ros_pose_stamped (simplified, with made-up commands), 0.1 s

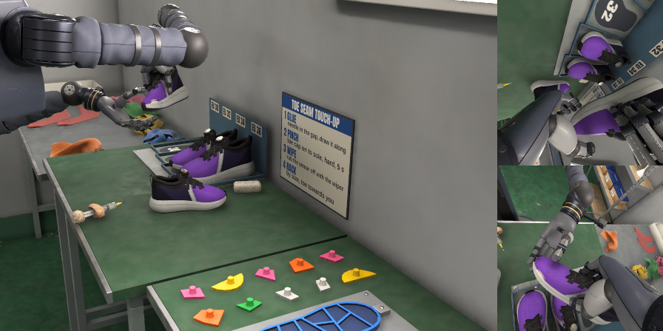R 556 -65 1128, 9 -33 -94, -24 91 -34, 30, tips 15 22 124, 21 69 125, 4 66 125, -13 65 121, -28 80 109. L 480 -76 1106, 41 -84 37, -9 36 93, 72, tips 15 -3 124, 21 -90 125, 4 -91 125, -13 -90 122, -27 -89 109. Base. Camera -666 -1238 1504, 77 54 -34, 57 -82 0
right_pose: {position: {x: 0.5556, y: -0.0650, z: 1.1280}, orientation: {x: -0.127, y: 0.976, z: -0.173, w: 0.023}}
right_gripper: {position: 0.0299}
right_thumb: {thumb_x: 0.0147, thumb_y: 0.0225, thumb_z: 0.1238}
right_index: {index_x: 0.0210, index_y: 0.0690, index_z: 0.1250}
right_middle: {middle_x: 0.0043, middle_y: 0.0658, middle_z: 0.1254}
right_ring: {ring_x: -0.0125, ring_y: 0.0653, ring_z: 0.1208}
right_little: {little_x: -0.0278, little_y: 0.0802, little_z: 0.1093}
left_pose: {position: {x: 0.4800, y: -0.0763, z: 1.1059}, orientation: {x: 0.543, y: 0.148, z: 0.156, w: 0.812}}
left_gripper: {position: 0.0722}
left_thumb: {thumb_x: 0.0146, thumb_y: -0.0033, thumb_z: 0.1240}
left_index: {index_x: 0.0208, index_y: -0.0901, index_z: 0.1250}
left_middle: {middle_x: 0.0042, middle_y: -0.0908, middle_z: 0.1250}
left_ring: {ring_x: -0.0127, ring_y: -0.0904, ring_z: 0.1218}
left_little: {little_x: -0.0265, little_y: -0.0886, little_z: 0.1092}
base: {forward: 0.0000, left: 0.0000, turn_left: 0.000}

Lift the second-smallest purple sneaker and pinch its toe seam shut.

right_pose: {position: {x: 0.5551, y: -0.0643, z: 1.1289}, orientation: {x: -0.127, y: 0.976, z: -0.173, w: 0.024}}
right_gripper: {position: 0.0149}
right_thumb: {thumb_x: 0.0165, thumb_y: 0.0504, thumb_z: 0.1156}
right_index: {index_x: 0.0204, index_y: 0.0539, index_z: 0.1208}
right_middle: {middle_x: 0.0047, middle_y: 0.0554, middle_z: 0.1217}
right_ring: {ring_x: -0.0123, ring_y: 0.0627, ring_z: 0.1200}
right_little: {little_x: -0.0276, little_y: 0.0807, little_z: 0.1093}
left_pose: {position: {x: 0.4855, y: -0.0873, z: 1.1107}, orientation: {x: 0.544, y: 0.149, z: 0.156, w: 0.811}}
left_thumb: {thumb_x: 0.0150, thumb_y: -0.0026, thumb_z: 0.1239}
left_index: {index_x: 0.0208, index_y: -0.0906, index_z: 0.1247}
left_middle: {middle_x: 0.0042, middle_y: -0.0903, middle_z: 0.1245}
left_ring: {ring_x: -0.0127, ring_y: -0.0906, ring_z: 0.1218}
left_little: {little_x: -0.0274, little_y: -0.0922, little_z: 0.1076}
base: {forward: 0.0001, left: 0.0000, turn_left: 0.000}
